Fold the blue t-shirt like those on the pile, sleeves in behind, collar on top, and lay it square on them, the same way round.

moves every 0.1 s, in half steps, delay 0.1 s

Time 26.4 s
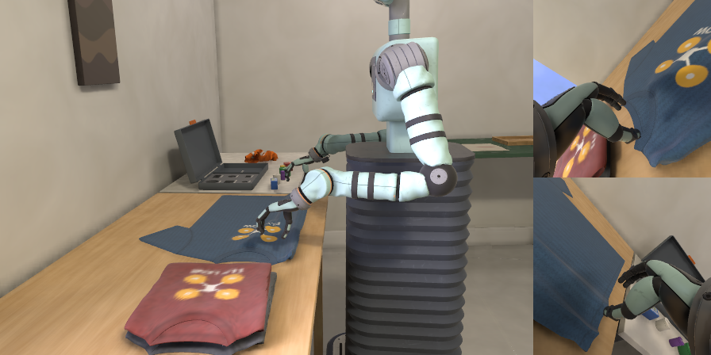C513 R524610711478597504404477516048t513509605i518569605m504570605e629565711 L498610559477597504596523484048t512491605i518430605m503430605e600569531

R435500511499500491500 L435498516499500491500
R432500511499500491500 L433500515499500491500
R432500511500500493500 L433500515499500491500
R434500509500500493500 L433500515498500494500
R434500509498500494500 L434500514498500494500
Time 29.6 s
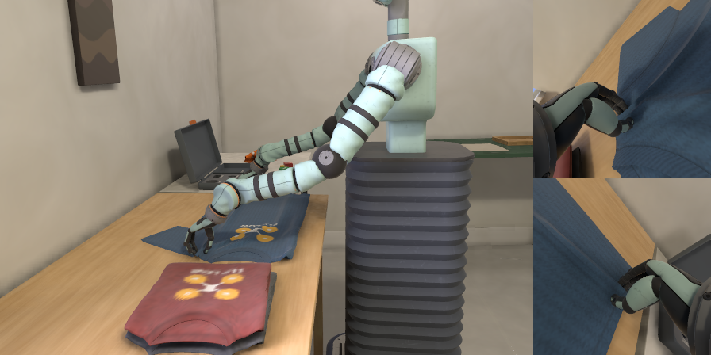C513 R475626719500600500401500516015t514529602i518555604m504559604e567557710 L449626569500600500599501484016t514472602i518445604m504442604e540559549

Rt499487502i500508501m500505501 Lt499512502i500492501m500495501
Rt500489501i500508501 Lt500512501i500492501
Rt500490501m500503501 Lt500510501i500494501m500496501
Ri500505500m499502501 Lt500508501
Rt500498501i500501501m500500501 Lt500502501i500499501m500500501
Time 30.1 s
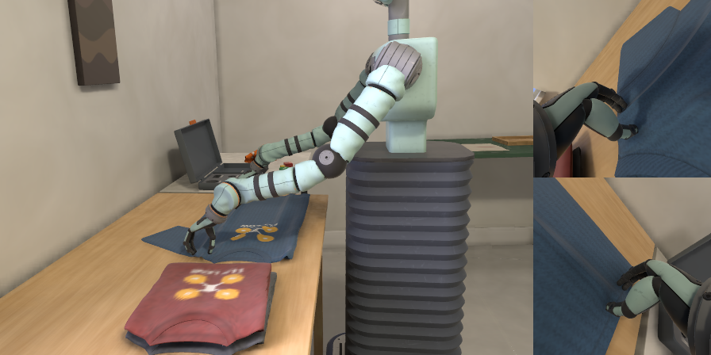C513 R475626719500600500401500516036t513515604i518563605m504563605e567557710 L449626569500600500599500484036t513485604i518436605m504436605e540559549

Rt500506500i500498500m500499500 Lt500494500i500503500m500501500
Rt501514498i500492499m500497499 Lt501484497i500509498m500505499
Rt501522495i500487497m500494498 Lt502475494i500514497m500507498
Rt502522494i500486497m500493498 Lt502475493i499515497m500508498
Rt501517495i500488497m500493499 Li499512497m500507498
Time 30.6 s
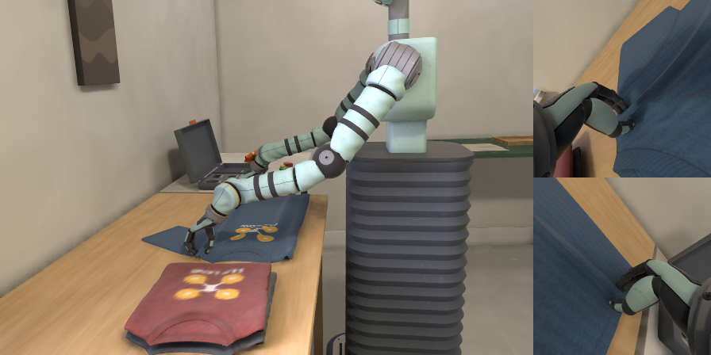C513 R475626719500600500401500516017t513528602i518556604m504559604e566557710 L449626569500600500599500484014t514470602i518445604m504441604e540559549

Rt500507498i500494499 Lt500493498i500506499m500505500
Rt500502500 Lt500498500i500504499
Rt500500501i500497500m500499501 Lt500500501i500502500
Rt500503499i500495499m500498500 Lt500498500i500504499m500502500
Rt500503499 Lt500499500i500503500
Rt500508497i499492498m500496499 Lt500494498i500506499m500503500
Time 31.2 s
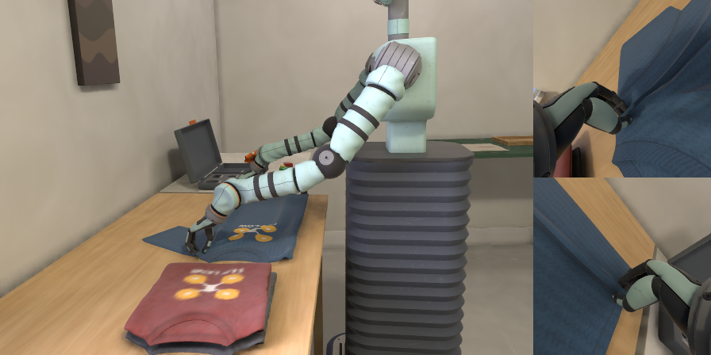C513 R475626719500600500401500516005t514534601i518551604m504553604e567557710 L449626569500600500599500484006t514466602i517449604m504447604e540559549

Rt501510496i499490497m500495499 Lt501490496i500508498m500505499
Rt502517492i499486495m500493498 Lt502484493i499513495m500507498
Rt503522488i499482492m500492497 Lt502479490i499516494m500508497
Rt503524487i499481491m500492497 Lt503476487i499518492m500509497
Rt503524487i500480491 Lt503475486i500519491m500509496
Rm501493497 Lt504474485i501520491m501509496
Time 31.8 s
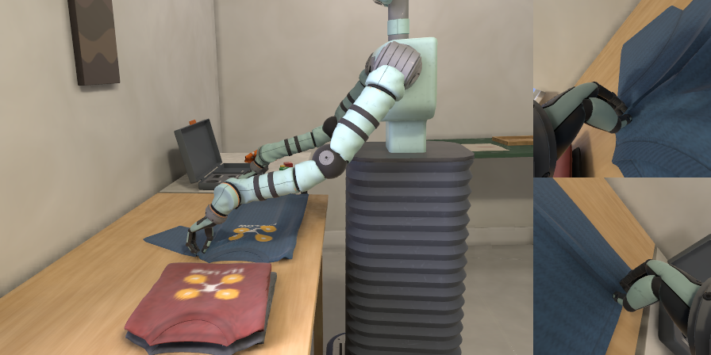C513 R475626719500600500401500516001t514536601i517550604m503549603e567557710 L449626569500600501599500484002t513464602i515450604m503450604e540559549

Rt503525486i498479491m501492497 Lt504474485m501509496
Li502521491
Rm500491496
Rt503526485i498478490 Lm500510496
Rm500491496 Lt504473485i502522490
hold
Rt503527485i499478489m501491496 Lt504472484
Lm501510495
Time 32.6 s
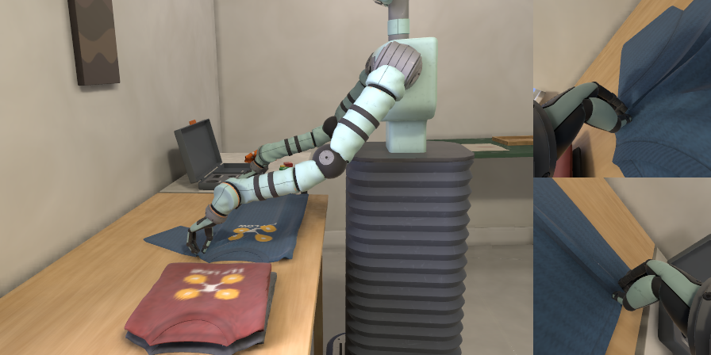C513 R475626719500600500401500516001t514535602i517550605m503548604e567557710 L449626569500600501599501484001t513464602i515450605m503451604e540559549

R506496501i499477489m501491496 L506496498i501523489
R510486500499502498500t503528484 L510488498499500498500
R514476500 L514478495m500511495
R516468499501500497500m501490495 L518468495499500498500
R520464498i498476488 L524464496501500497500
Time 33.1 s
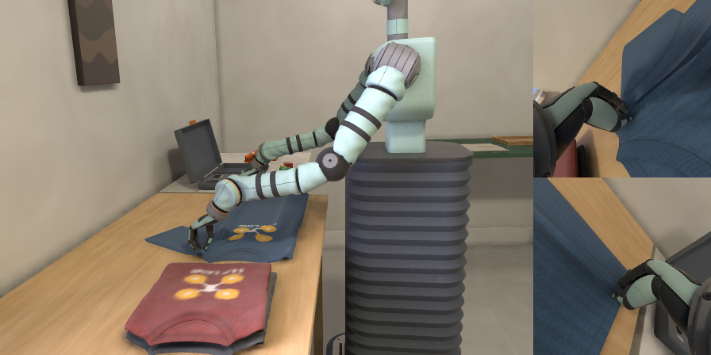C513 R477623719501600500401501517001t514536602i518550605m503548604e569558711 L451623568501600500599499483001t514465603i517450605m504452605e542560547

R522462497499500498500 L524464496501500497500t503471483
R527462496 L525464495
R529462497499500496500 L528462495499500496500
R531460496 L533460494
R535458495 L535458495
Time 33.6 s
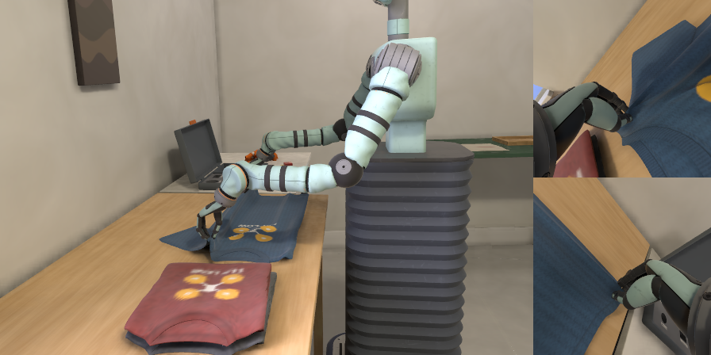C513 R483613718503600500401503517001t515536603i518550605m504548604e577560715 L458613567503600500599497483001t514465603i517450605m503452605e549564543

R540458494498500497500 L539458493501500497500
R540456494 L540456492499500496500
R541456493499500496500 L543456492499500496500
R544456494 L544456494499500496500
R547456494499500496500 L544456494
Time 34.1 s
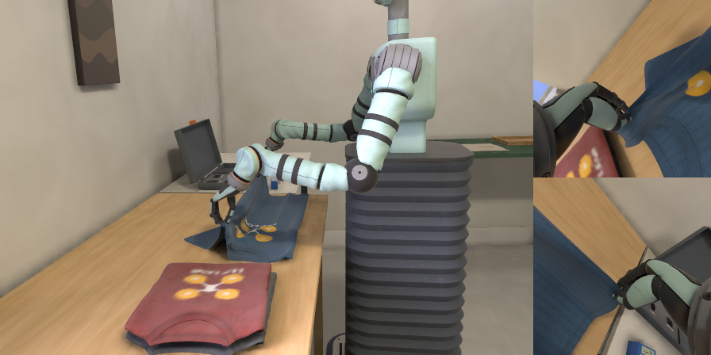C513 R494602716505600499402506517001t514536603i518550605m504548604e587561719 L469602565505600499599495484001t514465603i517450605m503452605e558567539

R546456493 L546454493499500496500
R546454493499500496500 L546454493
R546454493 L546454493499500496500
R546456493499500496500 L546456493499500496500i499523489
R544456494498500494500 L543456492499500496500
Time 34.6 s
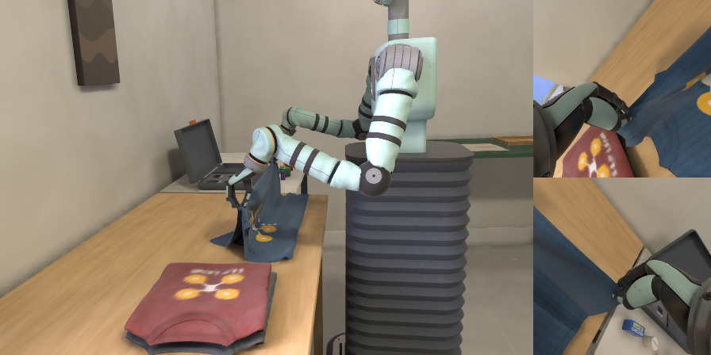C513 R507590714508600499402508517001t514536603i518550605m504548604e596561722 L482590563508600498598492484001t514465603i517450605m503452605e565568536

R544456494 L543456492500500493500
R544458494499500496500 L544458494m501511495
R543460495498498494500 L543460495499500496500
R541460493498498494500 L541460493499500496500t503470482
R541462493499500496500 L539464493498500494500i499523488e504502502
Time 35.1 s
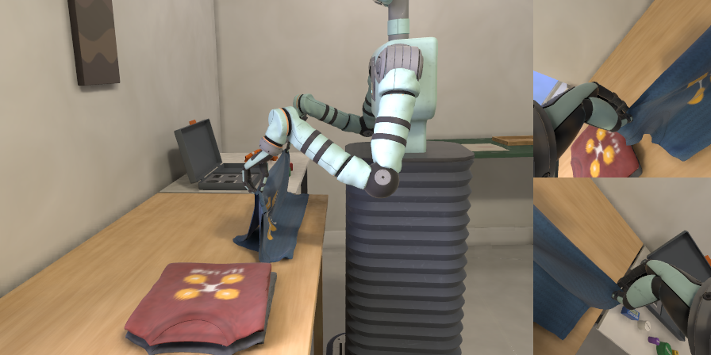C513 R519579712512599498402512516001t514536603i518550605m504548604e603558727 L493579561511599498598489484001t515465603i518451605m505453605e570569534

R537464494499502496500 L539466493
R534468493 L537466494499500496500
R534470493499500496500 L533468494501500494500
R533470494 L530472494
R529472497498500497500 L528474495499500496500
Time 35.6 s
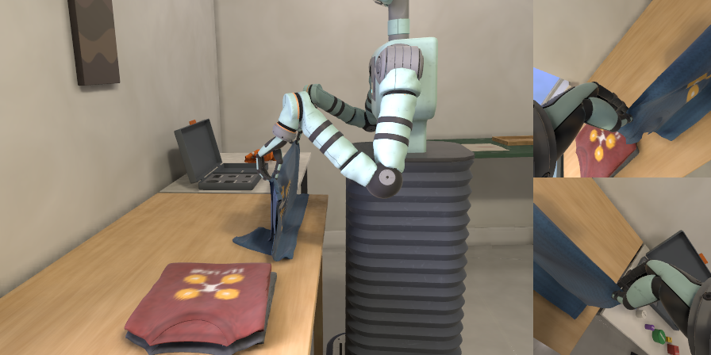C513 R529570711515599498402515516001t514535603i518550605m504548604e607554732 L503570559515599498598485484001t514465603i517451605m505453605e571569533

R525476497498500497500 L525476497e496480459
R521480495499500496500 L522480497e497476451
R515486497 L515488494501500497500e499482467
hold
R502496499 L502496499
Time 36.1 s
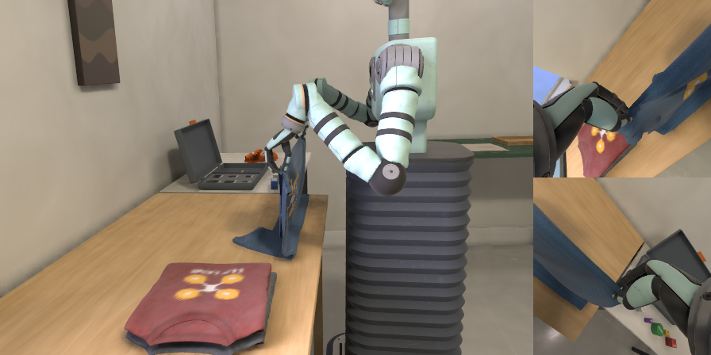C513 R534565710517598497403517516000t514535603i518549605m504548604e610549736 L509566558517599497597483484001t514465603i517451605m505453605e571565524

hold
hold
hold
hold
R504496499 L503496498
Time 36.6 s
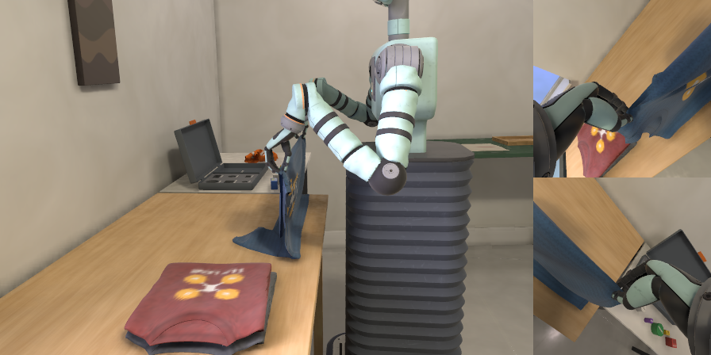C513 R534566710517598497403518516000t514535603i518549605m504548604e610549736 L509566558517599497597483484001t514465603i517451605m505453605e571564524

hold
L503496498
hold
R500496500
hold
hold
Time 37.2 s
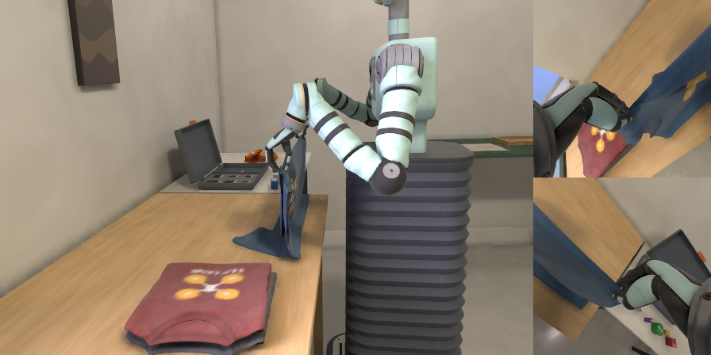C513 R534565710517598497403517516000t514535603i518549605m504548604e610549736 L509565558517599497597483484001t514465603i517451605m505453605e571564523

hold
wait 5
R500504500 L500506500
R497512499 L497514499
R494516502 L493516500
R491516501 L490514502
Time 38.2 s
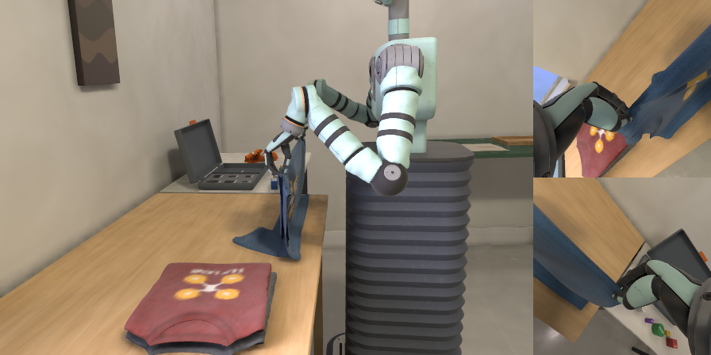C513 R533568710517598497403518516000t514535603i518549605m504548604e610550735 L508568558517598497597483484001t514465603i517451605m505453605e572565525

R484512501 L482512503
R475508503500500500500 L475510503e486506519
R469506504 L469508504499500498500e476504519
R465506505499500498500 L467506506
R467510506t503529483e470510489 L469508504501500497500
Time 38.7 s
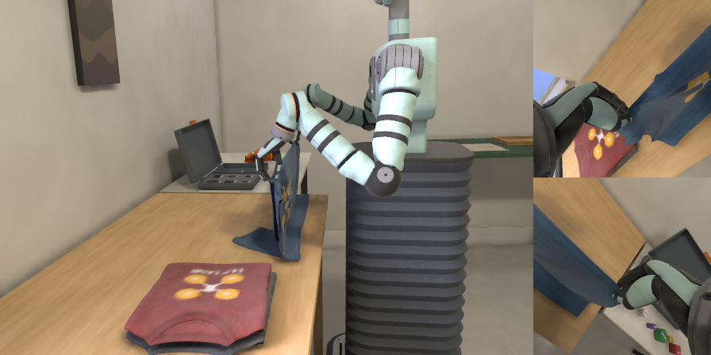C513 R527571711518598497403518516000t514535603i518549605m504548604e606553733 L502572559518598497597482484001t514465603i517451605m505453605e570567530

R473514504e477512484 L472514502
R478520503500500500500e484512484 L478522503
R481528504 L481526504
R482534503502500499500 L482532503500500500500
R484534501 L484534501
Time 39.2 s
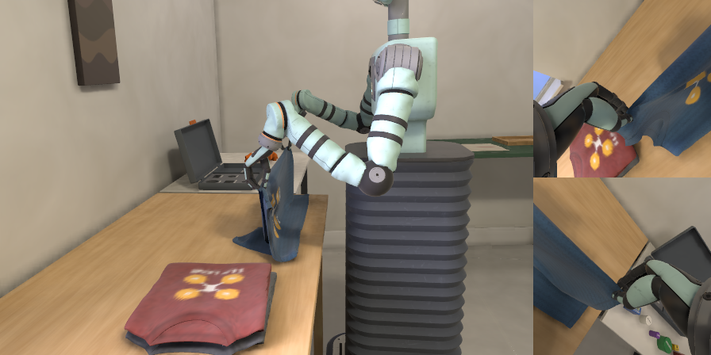C513 R519578712520598497403520516000t515536603i518550605m504548604e600556730 L494578561520598497597480484001t514465603i517451605m505453605e566567533

R484534501500500500500 L484534501500500500500
R484534501499500498500 L484534501
R485530503 L485530503499500498500
R488528504 L487528502
R488526501 L488528501
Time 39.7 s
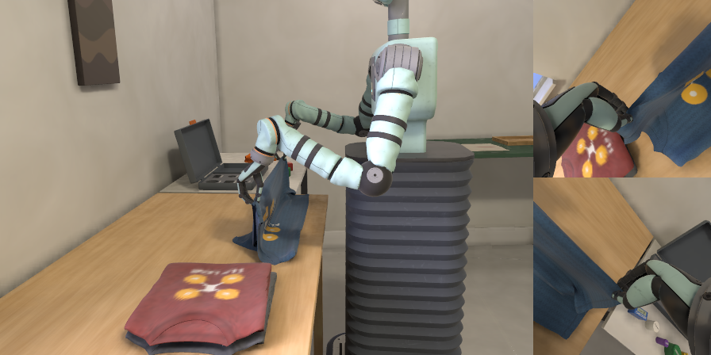C513 R514588713521598496404522516000t515536603i518550605m504548604e598558726 L489588561522598496596478484001t514465603i517451605m505453605e565568534

R490524500500500500500 L491526501
R491522501 L493522500
R494520502 L493520500
R494516502500500500500 L493516500500500500500
R496514501 L496512501
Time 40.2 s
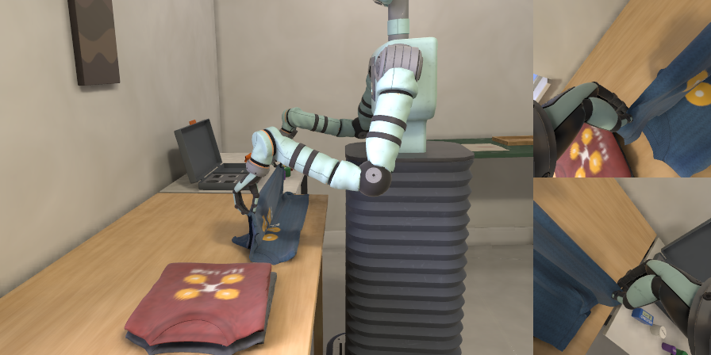C513 R511595714522598496404522516000t515536603i518550605m504548604e596560724 L486596562522598496596478484001t514465603i517451605m505453605e565568535

L498506501
hold
R502496499
hold
hold
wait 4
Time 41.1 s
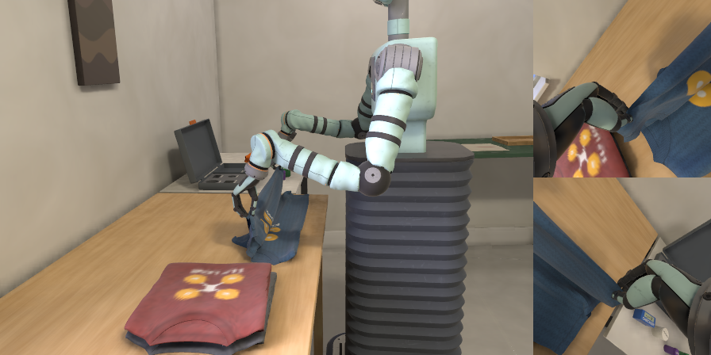C513 R511597714522598496404522516000t515536603i518550605m504548604e596560723 L486597562522598496596478484001t514465603i517451605m505453605e565568535

hold
R498504501 L499504498
R494510502 L494510499
R491514501 L490514500
R490516502 L488516501
R488516504 L487516502
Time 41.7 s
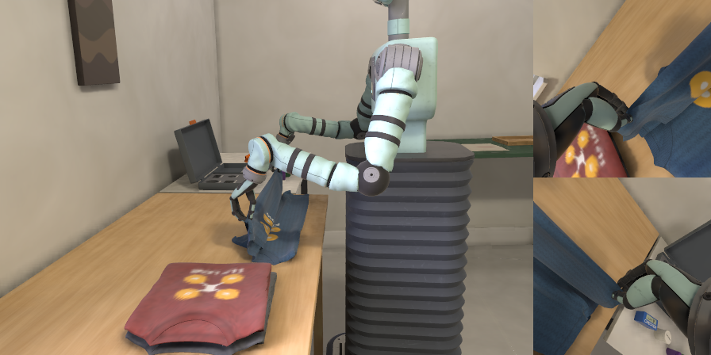C513 R509600714522597496404522516000t515536603i518550605m504548604e595560723 L484600562522598496596478484001t514465603i517451605m505453605e564568535

R485514503 L484514501
R481512504 L481512501
R475508503 L478510503500500500500
R471506503 L472506505
R469506504501500497500 L466504504499500498500
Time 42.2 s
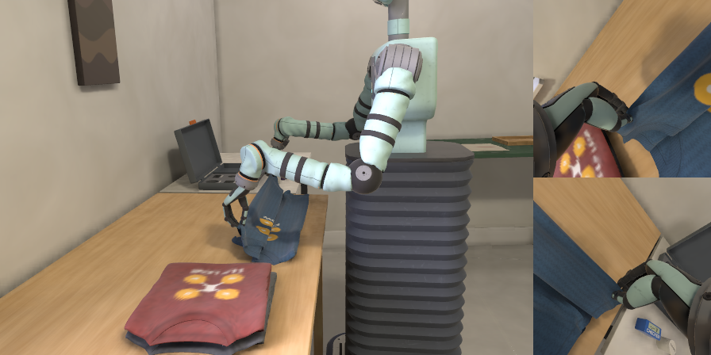C513 R503604715522597496404522516000t515536603i518549605m504548604e590560721 L478605563522597496596477484001t514465603i517451605m505453605e560567537

R467504506 L466504504
R465504505 L466506504501498497500
R467508506500500500500 L467508506
R472512505 L469512504500500500500
R472516505500502500500 L472516505
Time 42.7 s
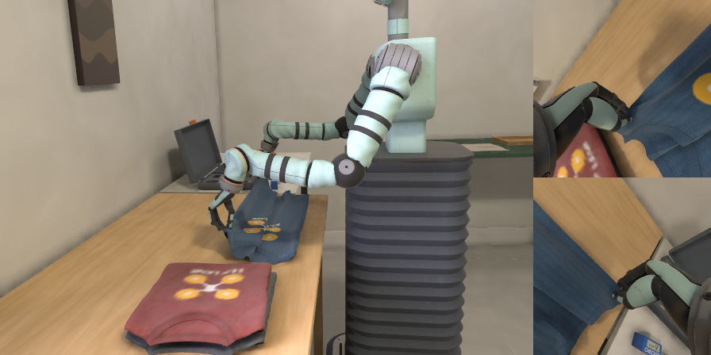C513 R493608717524597496404525515000t515536603i518549605m504548604e578558719 L467608565525597496596475484001t514465603i517451605m505453605e549563541

R473520504 L473518504
R475522503500500500500 L475522503500500500500
R475522503502500499500 L475524503
R476522504502500499500 L476522504500500500500
R476520504 L478520503
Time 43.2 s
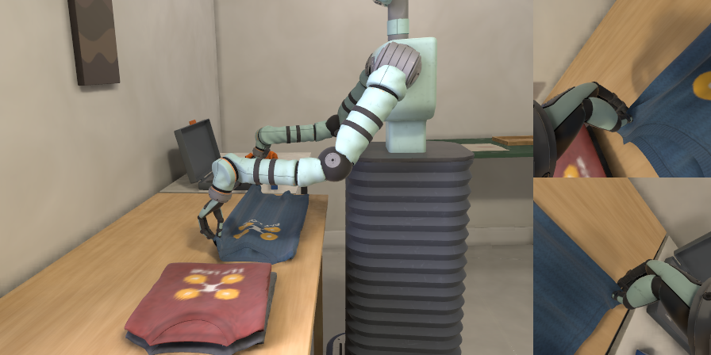C513 R485614718526597496405526516000t515536603i518549605m504548604e571556716 L460614566526597496595474484001t514465603i517451605m505453605e543560544

R478518503 L478518503
R480518502 L478516503
R480516502 L480516502
R481514504 L482514503
R482512503 L483512504
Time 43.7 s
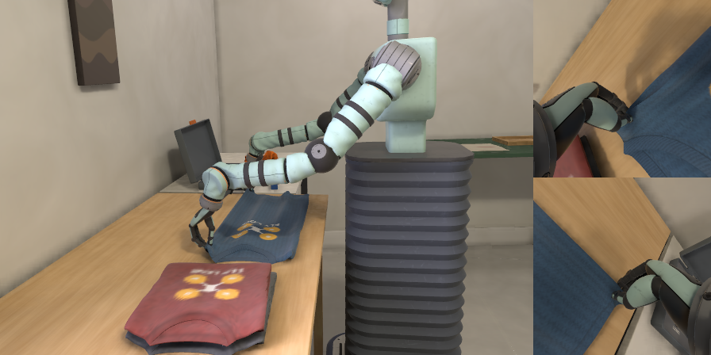C513 R479620719526597496405526516000t515536603i518549605m504548604e561552711 L454620567526597496595474484001t514465603i517451605m505453605e535555549

R484510501 L485512503
R490508502 L488508501
R493504500 L491504501
R497500499 L497500499
hold
